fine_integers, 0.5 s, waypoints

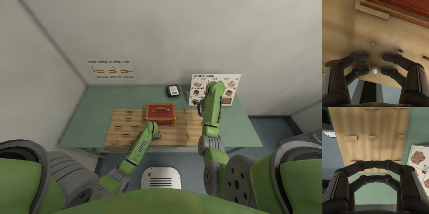R 515 -299 187, 0 0 -100, 100 1 0, 0, tips 19 -7 128, 18 4 128, -18 5 128, -18 -6 127. L 385 69 11, 10 3 -99, 25 -97 0, 27, tips 18 21 130, 18 -21 131, -18 -21 130, -18 21 130. Base. Head 0 56. Camera 103 -1 874, 56 0 -83, 0 -100 0
51455,-29897,18733,22142,22284,-35,0,1868,-674,12785,1842,433,12760,-1842,545,12766,-1842,-551,12742,38451,6892,1103,-30975,-3964,-1599,2666,1819,2128,13041,1842,-2138,13099,-1842,-2106,12986,-1842,2056,12990,0,0,0,8,9775

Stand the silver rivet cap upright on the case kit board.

51516,-29892,18712,22149,22292,-31,0,1867,-190,12454,1842,-411,12213,-1842,-254,12218,-1842,253,12190,38383,6964,921,-30958,-3954,-1596,1315,1819,1486,13039,1842,-1297,13000,-1842,-1466,13026,-1842,1417,13025,-13,-8,1,34,9776
